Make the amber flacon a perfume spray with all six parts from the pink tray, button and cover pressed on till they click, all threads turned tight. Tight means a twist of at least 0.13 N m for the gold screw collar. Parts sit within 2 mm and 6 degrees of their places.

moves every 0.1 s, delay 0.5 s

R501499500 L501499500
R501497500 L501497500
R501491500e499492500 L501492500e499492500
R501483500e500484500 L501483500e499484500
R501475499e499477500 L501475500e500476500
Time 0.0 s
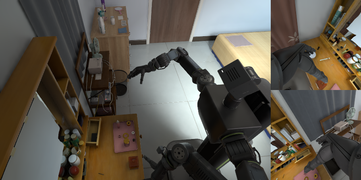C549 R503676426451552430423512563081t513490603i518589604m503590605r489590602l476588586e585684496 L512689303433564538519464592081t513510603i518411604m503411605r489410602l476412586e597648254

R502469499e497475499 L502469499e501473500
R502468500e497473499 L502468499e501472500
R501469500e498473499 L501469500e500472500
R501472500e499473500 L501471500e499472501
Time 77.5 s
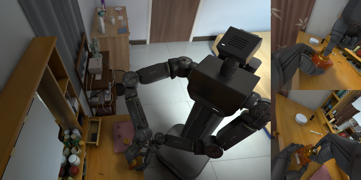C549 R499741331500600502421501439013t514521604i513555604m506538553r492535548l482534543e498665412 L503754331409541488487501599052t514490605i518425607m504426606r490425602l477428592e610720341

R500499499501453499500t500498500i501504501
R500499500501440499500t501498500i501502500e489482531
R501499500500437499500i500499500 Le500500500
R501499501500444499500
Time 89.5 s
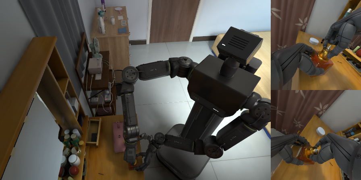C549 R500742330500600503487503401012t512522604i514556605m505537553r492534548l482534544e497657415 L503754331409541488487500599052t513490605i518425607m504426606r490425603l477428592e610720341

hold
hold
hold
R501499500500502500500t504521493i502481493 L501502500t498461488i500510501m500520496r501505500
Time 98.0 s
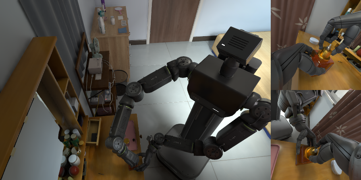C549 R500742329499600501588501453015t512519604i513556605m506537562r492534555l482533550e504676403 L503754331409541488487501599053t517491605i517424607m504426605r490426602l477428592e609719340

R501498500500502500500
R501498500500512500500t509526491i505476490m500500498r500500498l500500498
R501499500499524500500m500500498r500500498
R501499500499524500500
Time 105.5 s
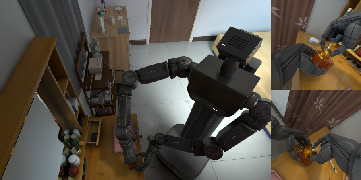C549 R500742330499600501534501406013t511521604i519555605m505538553r492536547l482535543e498668418 L503754331409541489488500599053t516491605i517425607m504426606r490425602l477428592e609719339

Ri503481493
hold
hold
R503500500500501500500t505513496i501490497
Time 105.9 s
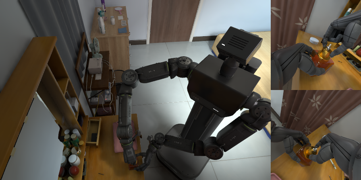C549 R499742330499600501529501404013t514521604i513554605m505538553r492536547l482535543e497667418 L504754331409541489488500599053t516491605i517425607m504426606r490425602l477428592e609719339

R503500500500502500500t500499500i500499500
Ri500501500
R502500501500500500500t502499500i500501500
Rt502499500i500502500
Rt501498500i500502500
Rt500493500i500508500m500499503r500500502l500499503
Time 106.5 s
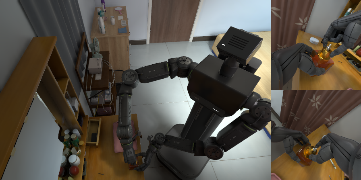C549 R499742330499600501528501404013t514521604i513555605m505538553r492536547l482535543e497667418 L504754331409540489488500599053t516491605i517425607m504426606r490425602l477428592e609719339

R501500500501496500500t499494500i500508500m500500505r500499503l500499502
R501500500501478501500t499496500i501505500m500500505r500498506l501498505
R501500499501457500500t499499500m500500505l500500503
R502499499501441499500m500500504r500500503l500500503
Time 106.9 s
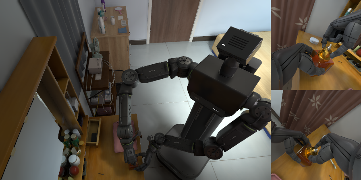C549 R500742330499600501528501404018t514518604i512558605m505538553r492536547l482535543e497667418 L503754331409541488487500599053t516491605i517424607m504426606r490425602l477428592e609719339

R504498499500435498500m500499504r500500503l500500501 Lt498474495i500508501
R505498499499450498500t499501500i499500500r500500502l500500501
R504498500l500500501
Rr500500501
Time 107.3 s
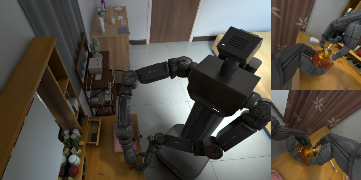C549 R500742330498600502540503408027t514512604i513565605m505537558r492534551l482533546e498668418 L503754331409541488487500599053t516491605i517424607m504426606r490425602l477428592e609719339

R501499501500497500500l501499501
Rl501499501
hold
hold
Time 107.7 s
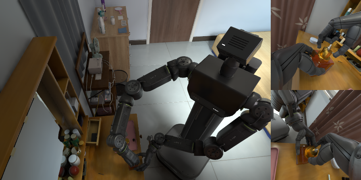C549 R500742330499600501587502450026t513513604i513565605m505536562r492534555l482534548e503675405 L503754331409541488487500599053t516491605i517424607m504426606r490425602l477428592e609719339

hold
hold
R500500500
hold
hold
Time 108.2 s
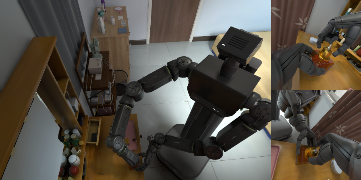C549 R500742330499600501589501455025t512513604i512565605m505536562r492534555l482533550e504676403 L503754331409541488487500599053t516491605i517424607m504426606r490425602l477428592e609719339

hold
Rt500502500i500498500
R501499501500501500500t500505500i500495500
hold
R501499501500500500500t500505500i500495500
R501499500500499500500t500504500i500495500
Rt500504500i500495500
Rt500504500i500495500
Ri501496499
Rt501514496i502486496m500500498r500500498l500500499
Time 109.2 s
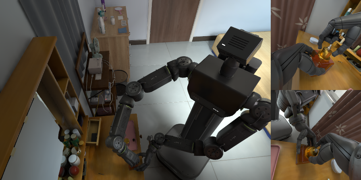C549 R500742330499600501589501454020t513517604i512562605m505536562r492534555l482533550e504676403 L503754331409541488487500599053t516491605i517424607m504426606r490425602l477428592e609719339

Rt502523492i504477492m500500497l500500498
Rt503526490i504475490r500500497
Rt503526490i504474489m500500497l501500498
R502499500500502500500m500500497r500500498l501500498
R502499501500507501500r500500498
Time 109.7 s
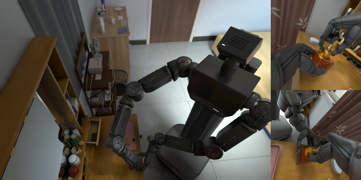C549 R500742330499600501589501455013t513521604i513557605m505536561r492534555l482533549e504676403 L503754331409541488487500599053t516491605i517424607m504426606r490425602l477428592e609719339

R501499500500509501500m500500497r500500498l500500498
hold
R501499500m500500497r500500498l500500498
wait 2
Rt506526491m500501499r499501498l500501499
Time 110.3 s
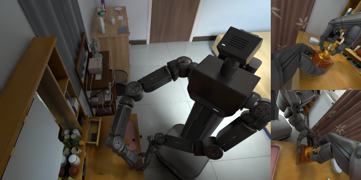C549 R500742330499600501587501451012t512522604i513556605m505536557r492534551l483533546e503676405 L503754331409541488487500599053t516491605i517424607m504426606r490425602l477428592e609719339

Lt499474495i499508501m500512498
hold
R501499500500501500500
R501499500500505500500
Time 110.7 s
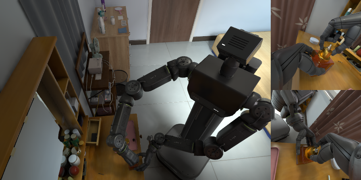C549 R500742330499600501585502448012t511522604i513556605m505536554r492534549l482533544e503676405 L503754331409541488487500599053t516491605i517424607m504426606r490425602l477428592e609719339

R501499500500509500500e497496506
R501499500500509500500
Rt507527490i503475490r500501499l500501499
hold
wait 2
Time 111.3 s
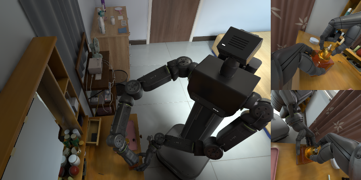C549 R500742330499600501584501446013t511522604i514556605m505537553r491534548l482534544e503676406 L503754331409541488487500599054t516491605i516424607m504426606r490426602l477428592e609719339

Rt508527489i499475489r500501500
hold
R502500501t509527489
R502500501500502500500
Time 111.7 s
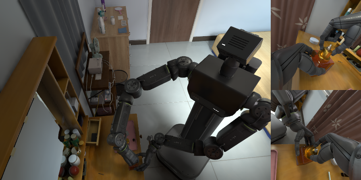C549 R500742330499600501580501440012t511522604i518556605m505537553r491535547l482535543e502675407 L503754331409541488487500599054t517491605i516424607m504427606r490426602l477428592e609719339

R502500501500507500500
R502500501500509500500t510527490
Lt497473494i500509500r499503500
R501500501500504500500
Rt512527489
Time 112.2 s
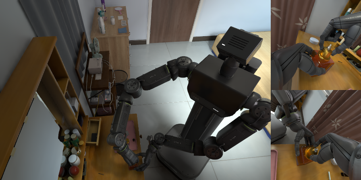C549 R500742330499600501580501440012t511522604i517556605m505537553r492536547l482535543e502675407 L503754331409541488487500599054t517491605i516424607m504427606r490426602l477428592e609719340

Li500506501m500512498r500503500
hold
hold
R502500500500504500500t513527489
